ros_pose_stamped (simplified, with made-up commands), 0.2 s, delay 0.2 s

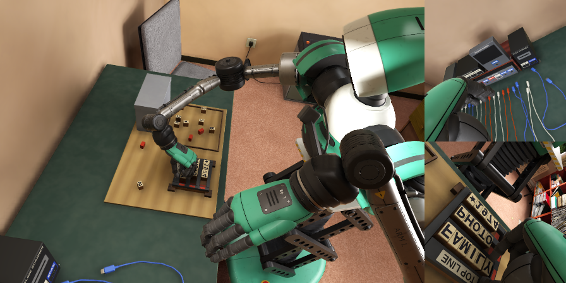R 465 -89 54, 8 25 -97, -96 29 0, 15, tips 16 25 125, 16 65 126, 7 44 63, -10 42 56, -22 41 51. L 438 301 449, 0 0 -100, -100 0 0, 96, tips 15 12 123, 21 -106 124, 4 -106 125, -13 -107 122, -28 -104 102. Base. Camera 583 498 902, -21 -64 -74, -98 18 12
right_pose: {position: {x: 0.4653, y: -0.0892, z: 0.0538}, orientation: {x: -0.590, y: 0.797, z: 0.079, w: 0.106}}
right_gripper: {position: 0.0145}
right_thumb: {thumb_x: 0.0156, thumb_y: 0.0250, thumb_z: 0.1246}
right_index: {index_x: 0.0160, index_y: 0.0645, index_z: 0.1257}
right_middle: {middle_x: 0.0067, middle_y: 0.0445, middle_z: 0.0632}
right_ring: {ring_x: -0.0097, ring_y: 0.0421, ring_z: 0.0562}
right_little: {little_x: -0.0220, little_y: 0.0413, little_z: 0.0508}
left_pose: {position: {x: 0.4379, y: 0.3014, z: 0.4493}, orientation: {x: 0.708, y: -0.707, z: -0.001, w: 0.001}}
left_gripper: {position: 0.0960}
left_thumb: {thumb_x: 0.0151, thumb_y: 0.0120, thumb_z: 0.1231}
left_index: {index_x: 0.0211, index_y: -0.1057, index_z: 0.1242}
left_middle: {middle_x: 0.0040, middle_y: -0.1062, middle_z: 0.1253}
left_ring: {ring_x: -0.0125, ring_y: -0.1069, ring_z: 0.1216}
left_little: {little_x: -0.0281, little_y: -0.1044, little_z: 0.1022}
base: {forward: 0.0000, left: 0.0000, turn_left: 0.000}

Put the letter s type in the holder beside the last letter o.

right_pose: {position: {x: 0.5097, y: -0.0885, z: 0.0717}, orientation: {x: -0.493, y: 0.860, z: 0.065, w: 0.114}}
right_gripper: {position: 0.0218}
right_thumb: {thumb_x: 0.0146, thumb_y: 0.0210, thumb_z: 0.1246}
right_index: {index_x: 0.0150, index_y: 0.0725, index_z: 0.1257}
right_middle: {middle_x: 0.0058, middle_y: 0.0433, middle_z: 0.0732}
right_ring: {ring_x: -0.0097, ring_y: 0.0401, ring_z: 0.0622}
right_little: {little_x: -0.0216, little_y: 0.0387, little_z: 0.0582}
left_pose: {position: {x: 0.4376, y: 0.3014, z: 0.4495}, orientation: {x: 0.708, y: -0.707, z: -0.001, w: 0.001}}
base: {forward: 0.0001, left: 0.0000, turn_left: 0.000}
